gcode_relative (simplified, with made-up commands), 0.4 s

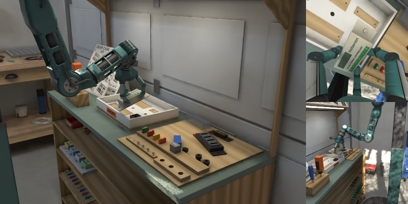R 475 82 977, 27 4 -96, -2 -100 -4, 64, tips 0 -49 153, 31 18 151, -31 18 151. Base. Camera -194 -1018 1389, 55 77 -32, 81 -58 -1

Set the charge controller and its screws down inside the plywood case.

G91 G1 X12.9 Y17.2 Z9.5 A-9.1 B-10.9 C23.9 S48.9
M100 (index) 0.6 -0.9 0.1
M100 (middle) -0.6 -1.0 0.6
